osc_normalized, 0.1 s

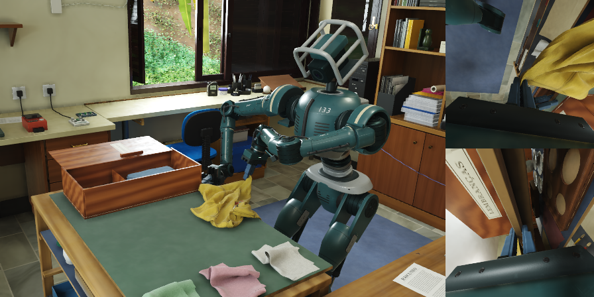R 422 -299 6, 90 43 1, 1 0 -100, 12. L 253 -210 40, 26 -16 -95, 96 10 25, 3. Base. Camera 1385 1148 764, -56 -76 -32, -81 58 3

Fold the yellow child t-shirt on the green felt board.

[0.000, 0.000, 0.000, 0.000, 0.000, 0.000, 0.89, 0.000, 0.000, 0.000, 0.000, 0.000, 0.000, 1.00, 0.000, 0.000, 0.000]
